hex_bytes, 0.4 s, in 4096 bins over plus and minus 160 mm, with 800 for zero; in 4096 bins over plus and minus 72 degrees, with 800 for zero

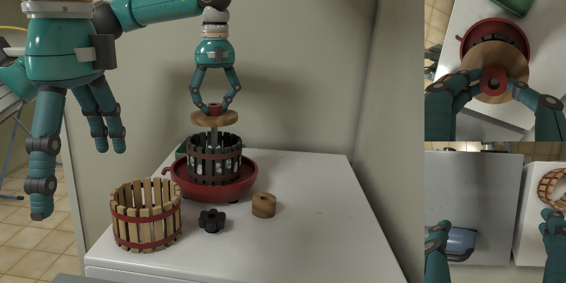R -137 143 316, 0 100 0, 11 0 99, 126, tips 0 -75 146, 12 74 147, -12 74 147. L 6 180 737, 0 100 0, 98 0 22, 28, tips 0 22 145, 12 -24 147, -12 -22 146. Base. Camera 394, 0 34 94, 100 0 0

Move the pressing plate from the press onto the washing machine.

800800800800800800000800800800800800800800800800715834576800800800E4E800800800800800800800800800800800800
